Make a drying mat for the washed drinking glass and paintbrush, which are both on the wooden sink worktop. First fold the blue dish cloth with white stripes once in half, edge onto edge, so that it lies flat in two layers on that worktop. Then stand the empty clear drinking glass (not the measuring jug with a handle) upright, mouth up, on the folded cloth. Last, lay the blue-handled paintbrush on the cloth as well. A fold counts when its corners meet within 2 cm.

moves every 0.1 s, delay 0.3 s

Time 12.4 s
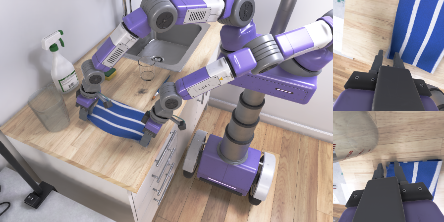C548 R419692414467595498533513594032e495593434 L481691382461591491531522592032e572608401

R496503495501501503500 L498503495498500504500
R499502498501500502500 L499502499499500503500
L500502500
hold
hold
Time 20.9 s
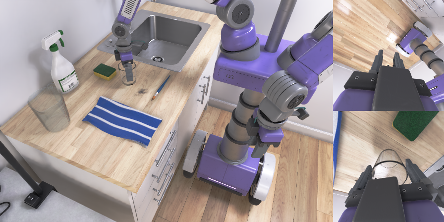C548 R457684473500600500473500596094e498563471 L565653347499600500500500600032e622556378

hold
R500501500
hold
hold
hold
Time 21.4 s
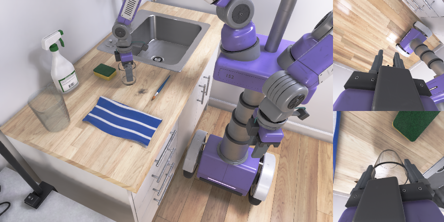C548 R457685473500600500473500596081e497564471 L565653347499600500500500600032e622556378

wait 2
R500493500
R500485500
R500474500
R500468500
R500473500
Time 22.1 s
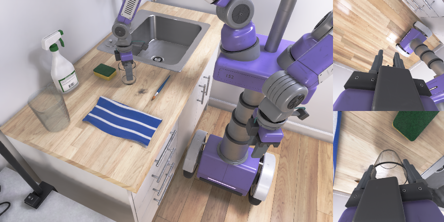C548 R457685473500600500473500596081e498563472 L565654347500600500500500600032e622556378

R500482500
R500491501
hold
R500499500
hold
